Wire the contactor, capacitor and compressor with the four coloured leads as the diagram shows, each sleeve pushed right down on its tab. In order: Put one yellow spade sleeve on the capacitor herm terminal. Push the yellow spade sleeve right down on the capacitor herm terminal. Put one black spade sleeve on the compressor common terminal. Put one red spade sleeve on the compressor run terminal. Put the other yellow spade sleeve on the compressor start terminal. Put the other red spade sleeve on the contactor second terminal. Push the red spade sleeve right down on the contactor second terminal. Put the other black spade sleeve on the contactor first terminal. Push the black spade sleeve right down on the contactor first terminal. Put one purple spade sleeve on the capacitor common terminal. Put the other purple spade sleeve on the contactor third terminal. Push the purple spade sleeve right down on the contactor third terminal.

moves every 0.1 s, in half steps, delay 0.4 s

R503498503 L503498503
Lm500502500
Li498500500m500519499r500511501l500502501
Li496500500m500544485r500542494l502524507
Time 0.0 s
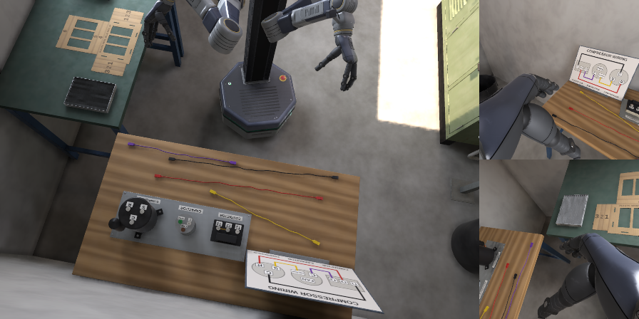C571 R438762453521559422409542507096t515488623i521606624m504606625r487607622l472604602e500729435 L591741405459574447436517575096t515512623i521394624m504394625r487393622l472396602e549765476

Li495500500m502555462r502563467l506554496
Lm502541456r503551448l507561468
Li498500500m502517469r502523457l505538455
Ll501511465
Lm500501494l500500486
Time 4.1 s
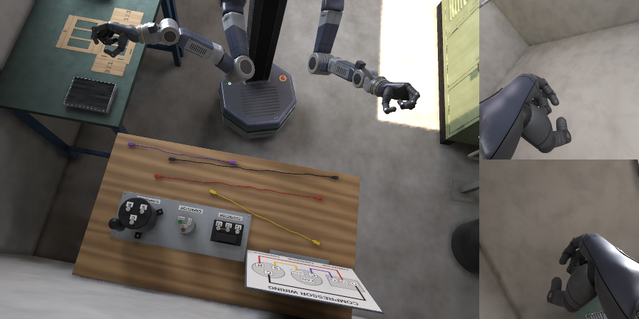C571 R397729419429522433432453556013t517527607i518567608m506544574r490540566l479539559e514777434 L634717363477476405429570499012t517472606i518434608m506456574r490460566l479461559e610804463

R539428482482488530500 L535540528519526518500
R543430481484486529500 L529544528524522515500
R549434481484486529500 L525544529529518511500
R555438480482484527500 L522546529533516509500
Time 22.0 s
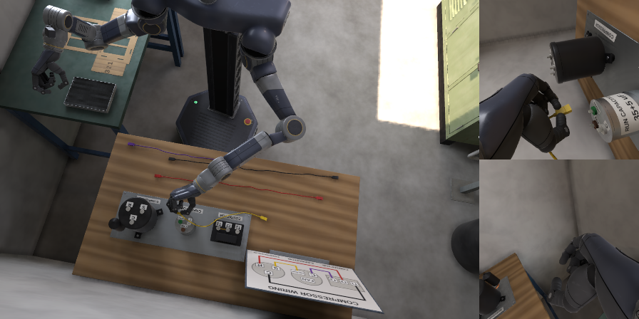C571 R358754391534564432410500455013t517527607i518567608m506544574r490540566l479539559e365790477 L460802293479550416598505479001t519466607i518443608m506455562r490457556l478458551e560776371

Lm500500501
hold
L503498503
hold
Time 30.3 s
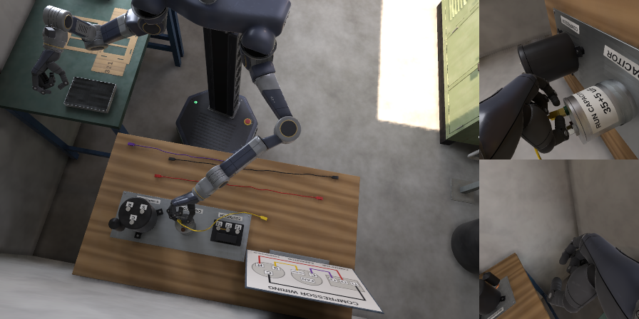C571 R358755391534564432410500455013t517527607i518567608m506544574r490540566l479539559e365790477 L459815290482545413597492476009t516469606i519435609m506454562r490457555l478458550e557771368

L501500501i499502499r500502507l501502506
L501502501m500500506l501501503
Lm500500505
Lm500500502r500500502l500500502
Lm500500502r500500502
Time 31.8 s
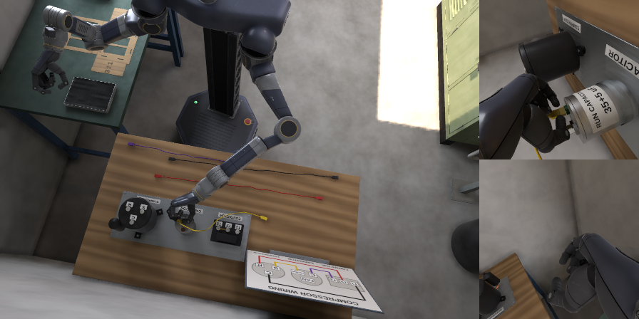C571 R358755391534564432411500455013t517527607i518567608m506544574r490540566l479539559e365790477 L459813290481545413597496477007t517469606i518437608m506457574r490459566l478460559e558771369

hold
hold
L499500501t501495500i501506499
L497500500
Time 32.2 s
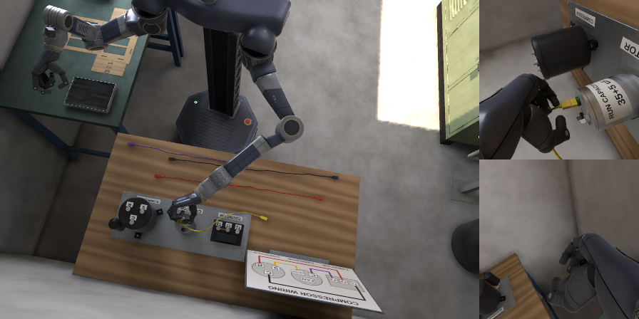C571 R358755391534564432411500455013t517527607i518567608m506544574r490540566l479539559e365790477 L460809289480545413597500478007t517469606i518437608m506457574r490459566l479461560e559772369

L499500501t500496500i501505500
Li501505500
Li500505500
Lt500499500i500505500
Lt500498500i500505499
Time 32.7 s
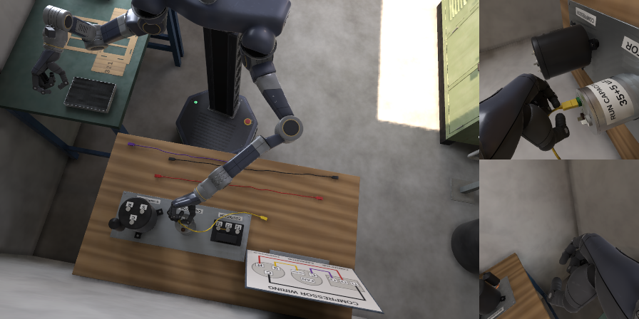C571 R358755391534564432411500455013t517527607i518567608m506544574r490540566l479539559e365790477 L460809288480545413597500478000t518464606i519442608m506457574r490459566l479461560e558772369

Lt500497500i501505499
Lt500497500i501505499
L501504501t500496500i500501499
L503510503t500495500e499508501
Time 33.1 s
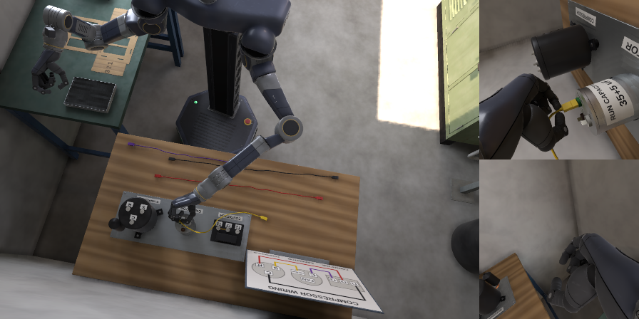C571 R358755391534564432411500455013t517527607i518567608m506544574r490540566l479539559e365790477 L460809288480545413597500478000t517463606i519446608m506457574r490459566l479461560e558772369

L506518503t500500499i500501499e499516504
L507524504t502491494i503511493m500500499r500500499l500500499e500520506
L507530504t504481486i505521485m500500497r500500497l500500497e500520506
L507530504t506474479i507527477l501500497e499518504
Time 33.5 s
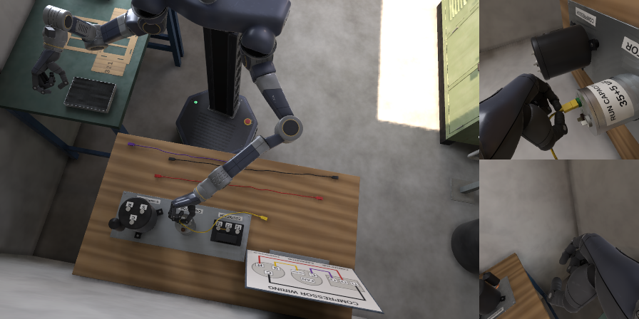C571 R358754391534564432411500455013t517527607i518567608m506544574r490540566l479539559e365790477 L460809288480544413598501478000t517461607i519446609m506457574r490459566l479461560e558772369

Lt505477482i506525480m500500497r500500497l501499497e499514504
Lm500500497r500500497l501499497
Lm500500497
Lt505478481i506525480m500500497r500500497l500500498
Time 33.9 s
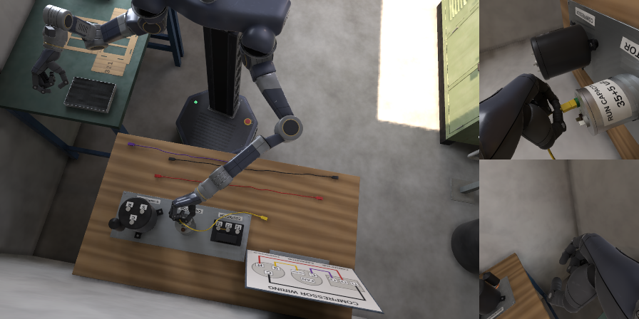C571 R357754392534564431410500455013t517527607i518567608m506544574r490540566l479539559e365790477 L460809289479543412597502478000t517457604i519448606m506457572r490459563l479461557e558774370

L507526501m500500497l500500498
L506520500501502499500m500500497r500499497l500500498e500502500
L504514501m500500497l500499498e500502500
L504508501499500499500m500500497r500499498e499500499
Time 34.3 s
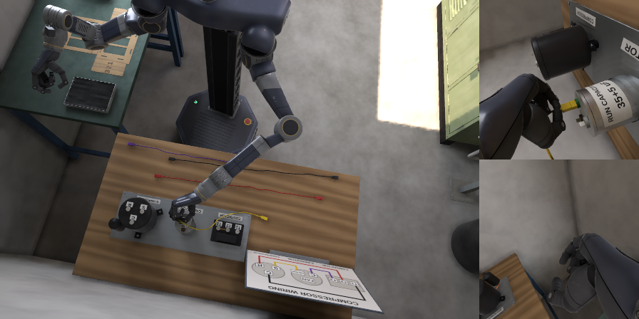C571 R358755392534564431410500455013t517527607i518567608m506544574r490540566l479539559e365790477 L460809289479544412597502478000t517456604i519448606m507457568r490459560l479460554e558774370

L503502503m500499498r500499498e499498499
L502496504t505477481l500499499e497496497
Li506525479m500499499r500499499e499496499
L502496504499500501500
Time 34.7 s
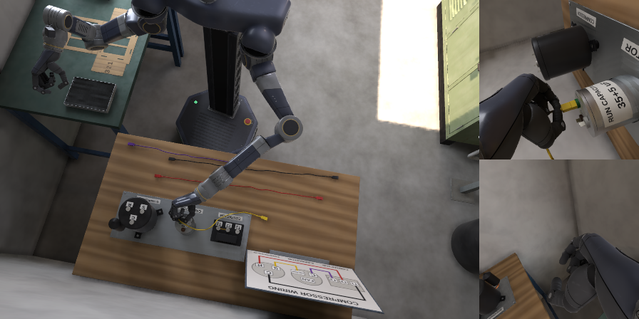C571 R358755391534564432411500455013t517527607i518567608m506544574r490540566l479539559e365790477 L460809289479544413597502477000t517456604i519448606m507456565r490459557l478459552e559773370

Lt506477480i506525479
Lt505477481i506524480
Lt505480484i505522483m500499499r499499499
Lt504485489i504516488m500500501r500500501l500500501
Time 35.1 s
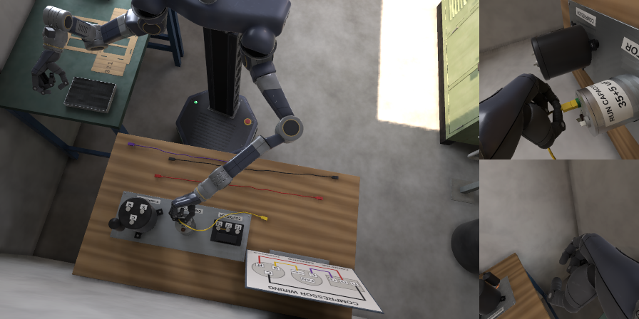C571 R358755391534564432411500455013t517527607i518567608m506544574r490540566l479539559e365790477 L460809289479544412597502478000t517456605i519449607m507455563r490458556l478458551e559772369

L501498501t502498497i501502496m500500504r500503503l501502505
Lt501510501i499490500m500502509r500502506
Lt501513502i498488501m500501510l501502507
Lt501514504i498488502r500500503
Lt500506501m500500502r500500502
Lt500501500i500499500m499500501r500500502
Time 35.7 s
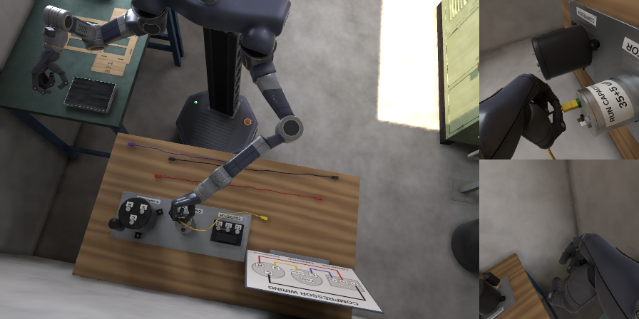C571 R358754391534564432411500455013t517527607i518567608m506544574r490540566l479539559e365790477 L459809289479543412597502478000t517457604i520448606m507455565r490459558l478460554e559772369

Lr500500502
Li500502500m500500501r500500502
Lr500500502
L502498504
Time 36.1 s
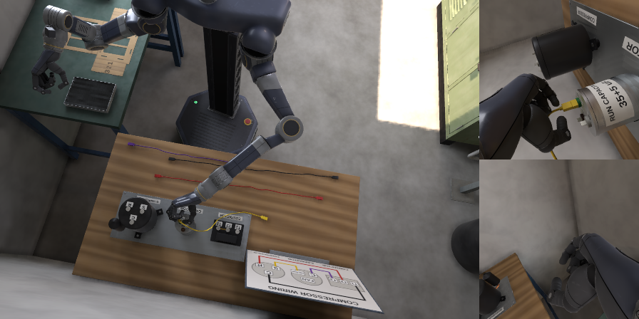C571 R358754391534564432411500455013t517527607i518567608m506544574r490540566l479539559e365790477 L459809289479543412597502477009t518470607i518435608m506456573r490459563l479461559e559772370

hold
hold
L502498507t500501500i500499500
L503498514
L506498525e513504507
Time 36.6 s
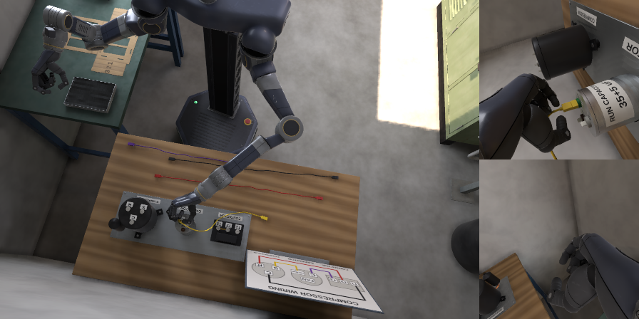C571 R358755391534564432411500455013t517527607i518567608m506544574r490540566l479539559e365790477 L459809289479543412597502477008t518470606i518437608m507457574r490459566l479461559e559772369

L508496535503502500500e519522515
L511496546e523536522
L511498555503500500500e526540528
L510498554511496505500
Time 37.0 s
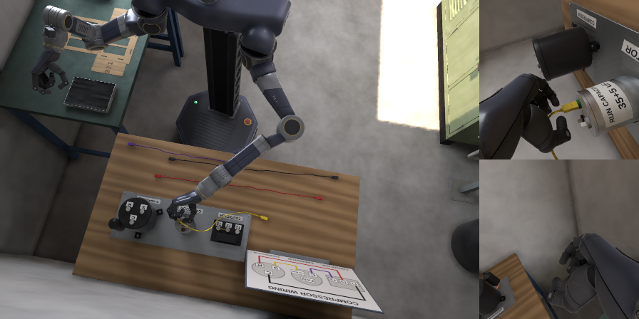C571 R358755391534564432411500455013t517527607i518567608m506544574r490540566l479539559e365790477 L460809291479543412597502477009t518470606i518436608m506457574r490459566l479461559e561772370

L505498547521494509500
L501500540529492511500
L499502535531490511500
L498504534531488511500
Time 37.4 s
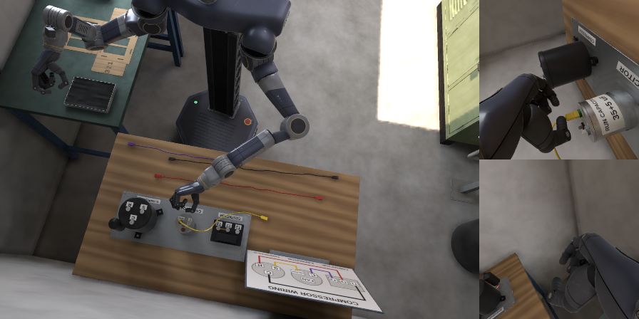C571 R358754391534564432411500455013t517527607i518567608m506544574r490540566l479539559e365790477 L462808302479547415597504478009t518471606i518436608m506457574r490459566l479461559e566780376

L496502533531486511500
L495504534531486511500
L495506534531486511500
L495506531530484509500
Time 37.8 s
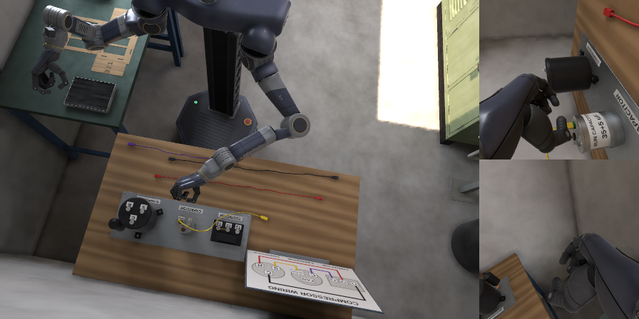C571 R358755391534564432411500455013t517527607i518567608m506544574r490540566l479539559e365790477 L462810310480564426598516488009t518471606i518436608m506457574r490459566l479461559e567785378

L495508531531484508500
L494506533530482509500
L494508533528482508500
L494508533527482506500e487512499
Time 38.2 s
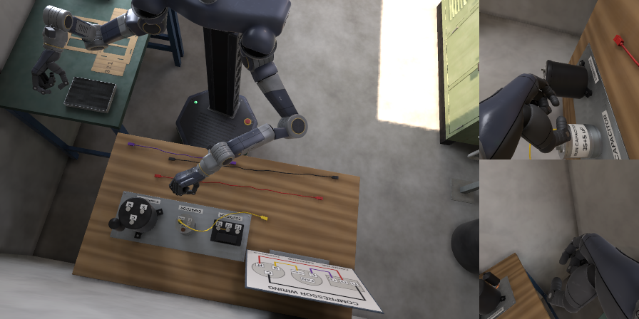C571 R358755391534564432411500455013t517527607i518567608m506544574r490540566l479539559e365790477 L461812318483579441597525504009t518471606i518436608m506457574r490459566l479461559e565789380

L494510533527480506500e489512500
L492510531527478509500e486516503
L492510531526478508500
L492512531526478508500
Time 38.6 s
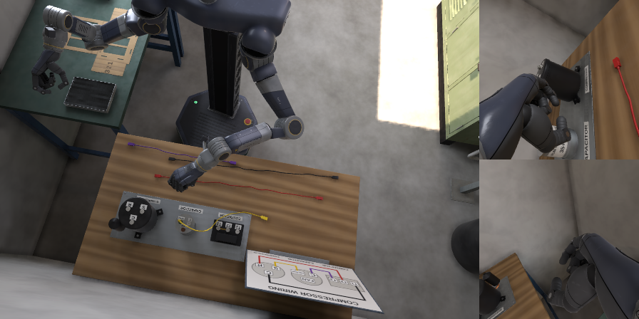C571 R358755391534564432411500455013t517527607i518567608m506544574r490540566l479539559e365790477 L460814326485589458593527523009t518471606i518436608m506457574r490459566l479461559e562793380

L494512530526478508500
L494512530523476508500
L492512531523476508500
L492514531523476508500
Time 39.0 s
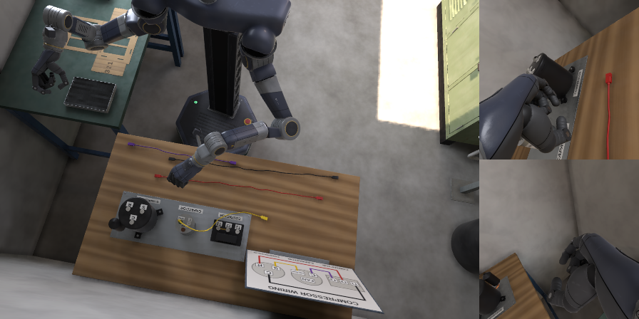C571 R358755391534564432411500455013t517527607i518567608m506544574r490540566l479539559e365790477 L458817333485595474586526544009t518471606i518436608m506457574r490459566l479461559e559797381

L492514531521474509500
L492514531520474511500
L494514530519472509500
L494514530519472509500
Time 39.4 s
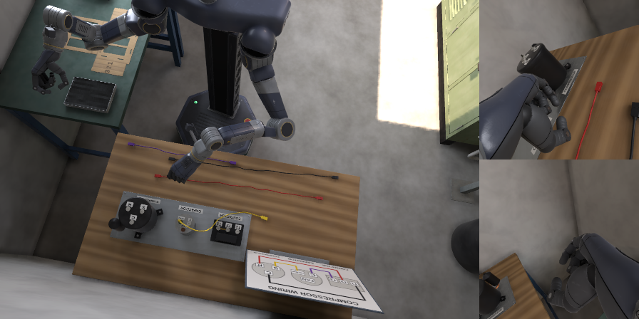C571 R358755391534564432411500455013t517527607i518567608m506544574r490540566l479539559e365790477 L456820340482598489575521563009t518471606i518436608m506457574r490459566l479461559e555802384

L491516530519472509500e482524519
L491518530517472511500e483524520
L492518531517472514500
L494518530517472514500
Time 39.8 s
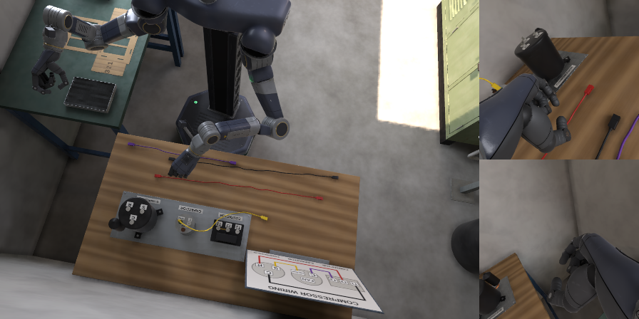C571 R358755391534564432411500455013t517527607i518567608m506544574r490540566l479539559e365790477 L454823347476597499558515580009t518471606i518436608m506457574r490459566l479461559e551809389

L492516528516470512500
L492518528513470512500
L494520527512472514500
L492520526510478513500
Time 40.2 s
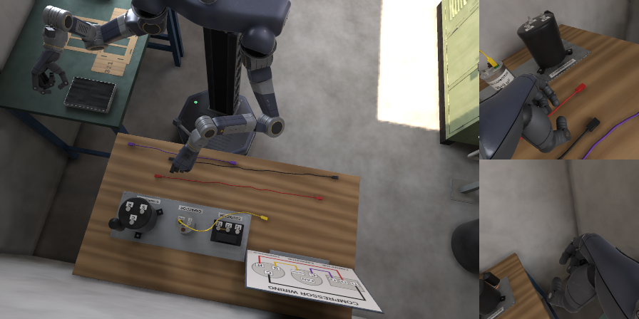C571 R358755391534564432411500455013t517527607i518567608m506544574r490540566l479539559e365790477 L451827354466594506538507592009t518471606i518436608m506457574r490459566l479461559e548815395

L492520520507482510500
L493518513503490506500
L496514510
hold
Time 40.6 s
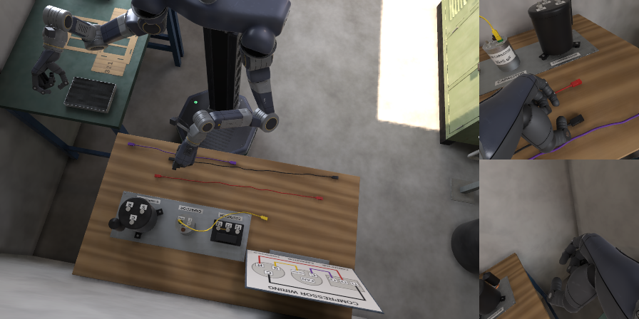C571 R358755391534564432411500455013t517527607i518567608m506544574r490540566l479539559e365790477 L449832360456589507517501598009t518471606i518436608m506457574r490459566l479461559e543822405

hold
hold
hold
hold
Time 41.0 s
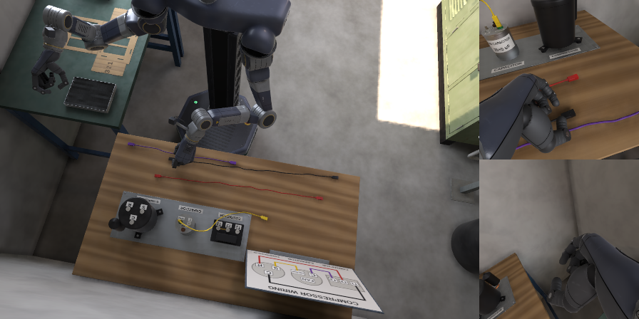C571 R358755391534564432411500455013t517527607i518567608m506544574r490540566l479539559e365790477 L447835362453588506513500599009t518471606i518436608m506457574r490459566l479461559e542824409

L503500500
hold
L503500500
hold
L503498500
L501500501t499502500i499498500
L496506502499498501500
L490516502499496501500i500498500e497500497
L490524502500496500500t500501500
L496528502500496500500
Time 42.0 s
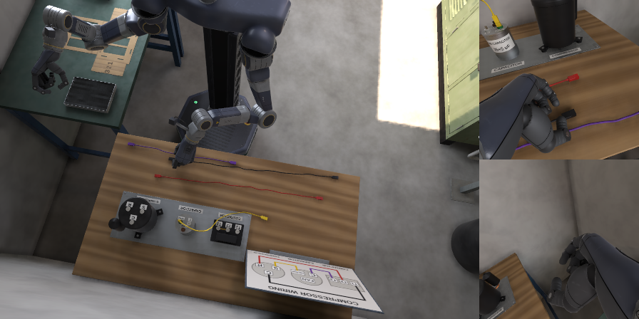C571 R358755391534564432411500455013t517527607i518567608m506544574r490540566l479539559e365790477 L447835361454588506513500599010t518471606i517435608m506457574r490459566l479461559e542824409

L499524501
L501516501
L503508500
hold
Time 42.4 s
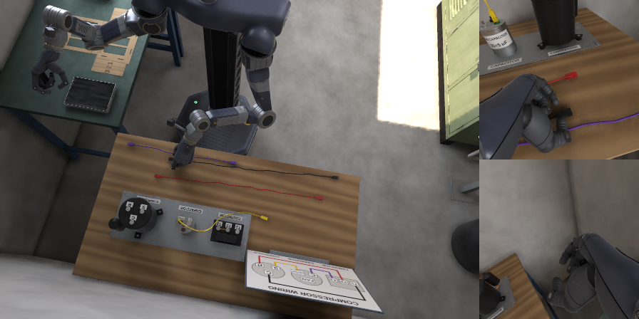C571 R358755391534564432411500455013t517527607i518567608m506544574r490540566l479539559e365790477 L445840361453588505510500599012t517473606i517433608m506457574r490459566l479461559e542825410

hold
Lt500496500i500504500
Lt500495500i500505500
L501504501
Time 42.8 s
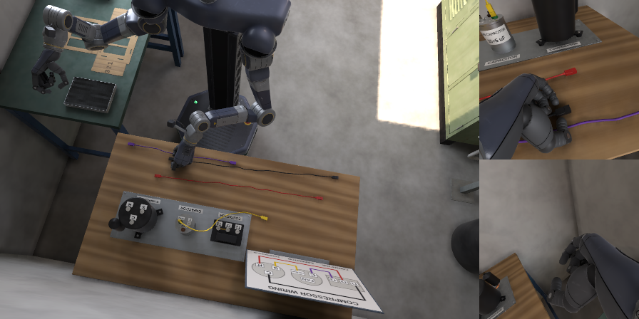C571 R358754391534564432411500455013t517527607i518567608m506544574r490540566l479539559e365790477 L445841361453588504510500599012t518473606i518434608m506457574r490459566l479461559e542825412

Li500505500
Li500505500
Lt499498500
Lt499497500i500504500
Lt499496500i500504500
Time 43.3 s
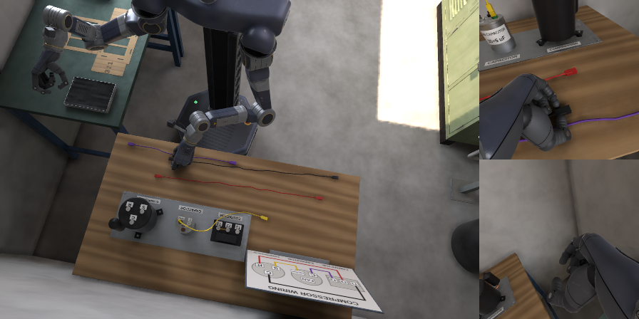C571 R358755391534564432411500455013t517527607i518567608m506544574r490540566l479539559e365790477 L445842361453588504510500600006t518469606i518438607m507457574r490459566l479461559e542825412

Lt499497500i500500501
Li500502499m500500499
Lt500495498i501505498m500500497r500500497l500500498
Ll501500497
